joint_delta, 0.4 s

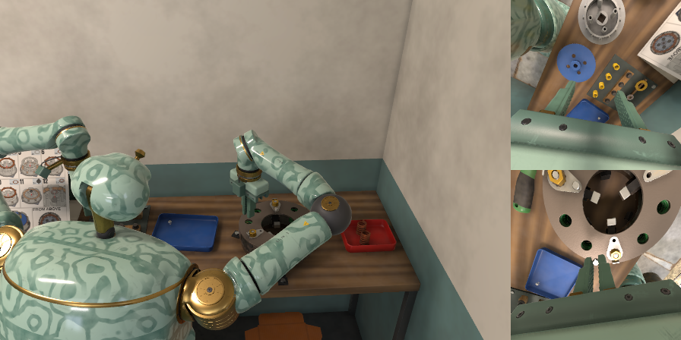R joints 131 44 -96 105 -110 117 55, 515 -202 150, 0 1 -100, -56 -83 -1, 10. L joints 139 53 -81 131 -98 127 -12, 359 200 205, 0 0 -100, 77 64 0, 66. Torso joints 169. Base. Camera -513 -494 991, 81 22 -55, 27 -96 2

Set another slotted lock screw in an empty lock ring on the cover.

R497570485539481504524497 L501500500500500501500500 B500500500
